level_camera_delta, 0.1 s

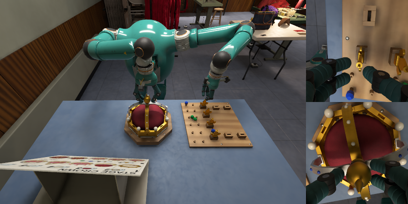R -33 429 464, 0 100 -1, -99 0 17, 34, tips 0 -26 146, 12 25 147, -12 25 147. L 290 518 577, 1 99 11, -1 11 -99, 15, tips 0 16 145, 12 -16 146, -12 -16 146. Base. Camera 1421, -1 70 72, 100 2 0

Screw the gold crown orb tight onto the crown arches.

R499501500500468501501t500500500i500500500m500500500 L500500500500500500501t500500500i500500500m500499500
